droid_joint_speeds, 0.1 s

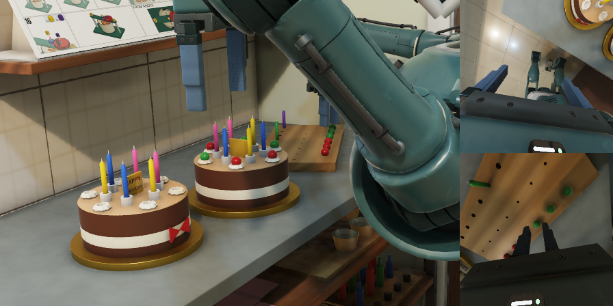R joints 123 87 -114 78 88 -95 16, 384 -613 67, 7 -3 -100, -44 -90 0, 24. L joints 155 43 -112 110 141 -100 62, 307 173 287, 0 0 -100, 0 -100 0, 110. Torso joints 281. Base. Camera -16 891 427, 39 -88 -27, -92 -38 -6

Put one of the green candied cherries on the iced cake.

[-0.15, 0.04, -0.06, 0.04, 0.02, 0.21, 0.01, 0.78, 0.00, 0.00, 0.00, 0.00, 0.00, 0.00, 0.00, 0.00, 0.000, 0.000, 0.000, 0.00]
